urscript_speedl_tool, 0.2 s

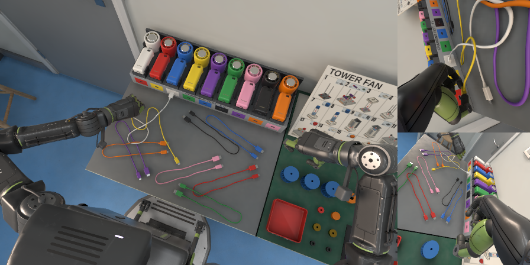R 294 730 170, 0 100 0, -80 -1 60, 26, tips 16 19 106, 16 75 108, 6 44 74, -10 40 66, -21 39 60. L -253 918 432, -4 62 78, -100 -5 -2, 4, tips 18 -34 106, 18 -62 108, 6 -44 63, -10 -42 57, -22 -42 51. Base. Camera 951, 1 95 32, 100 -1 0

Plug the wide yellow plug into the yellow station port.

speedl(in_tool([0.000, 0.000, 0.000, 0.00, 0.00, 0.00]), a=5) # right
rq_move(186) # right
set_thumb([0.000, 0.000, 0.000]) # right
set_index([0.000, 0.000, 0.000]) # right
set_middle([0.000, 0.000, 0.000]) # right
set_ring([0.000, 0.000, 0.000]) # right
set_little([0.000, 0.000, 0.000]) # right
speedl(in_tool([0.000, 0.000, 0.000, 0.00, 0.00, 0.00]), a=5) # left
rq_move(255) # left
set_thumb([0.001, -0.005, 0.000]) # left
set_index([0.001, 0.006, 0.000]) # left
set_middle([0.000, 0.000, 0.000]) # left
set_ring([0.002, -0.010, -0.002]) # left
set_little([0.000, 0.000, 0.000]) # left
set_base([0.000, 0.000, 0.00])
